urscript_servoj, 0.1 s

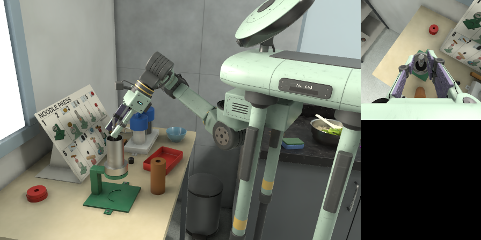R joints 19 102 -49 130 -85 94 60, 490 322 263, 34 48 -81, 82 -57 0, 30. Torso joints 617. Base. Camera -143 907 644, 51 -77 -37, -82 -56 4
servoj([0.3332, 1.7797, -0.8543, 2.2746, -1.4895, 1.6489, 1.0519])
rq_move(191)
set_torso([0.617])
set_base([0.000, 0.000, 0.0000])

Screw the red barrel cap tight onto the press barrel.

servoj([0.3353, 1.7986, -0.8209, 2.2562, -1.4481, 1.6678, 1.0486])
rq_move(106)
